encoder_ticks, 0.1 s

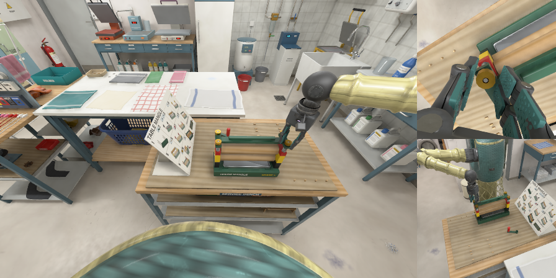R joints 126 55 59 123 -74 -79 97, 608 -237 247, 1 0 -100, 59 80 1, 34. Torso joints 664. Base. Camera 130 13 685, 69 12 -71, 18 -98 0
3484,2676,2717,3444,1211,1147,3151,34,664,0,0,2048

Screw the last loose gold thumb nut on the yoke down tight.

3466,2682,2741,3444,1203,1134,2855,34,663,0,0,2048
